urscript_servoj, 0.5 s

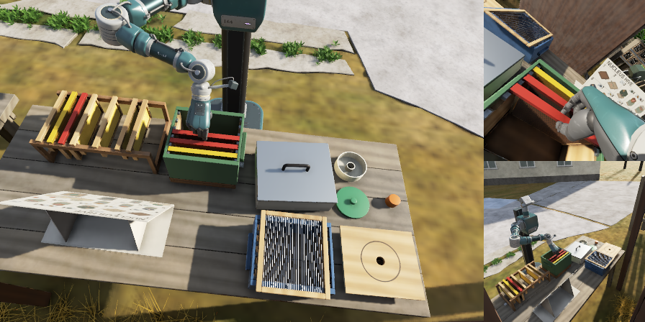R joints 94 38 -100 111 53 -73 81, 560 -50 193, 0 1 -100, 100 0 0, 5, tips 15 33 124, 16 61 125, 7 45 63, -10 43 56, -22 42 51. Torso joints 621. Base. Camera 1144 87 1052, -50 0 -87, -9 99 5
servoj([1.6352, 0.6652, -1.7465, 1.9344, 0.9276, -1.2713, 1.4168])
rq_move(242)
set_thumb([0.015, 0.033, 0.124])
set_index([0.016, 0.061, 0.125])
set_middle([0.007, 0.045, 0.063])
set_ring([-0.010, 0.043, 0.056])
set_little([-0.022, 0.042, 0.051])
set_torso([0.621])
set_base([0.000, 0.000, 0.0000])

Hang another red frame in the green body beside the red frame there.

servoj([1.6355, 0.6652, -1.7455, 1.9337, 0.9284, -1.2720, 1.4157])
rq_move(235)
set_thumb([0.015, 0.032, 0.124])
set_index([0.016, 0.063, 0.126])
set_middle([0.006, 0.044, 0.063])
set_ring([-0.010, 0.043, 0.055])
set_little([-0.021, 0.041, 0.051])
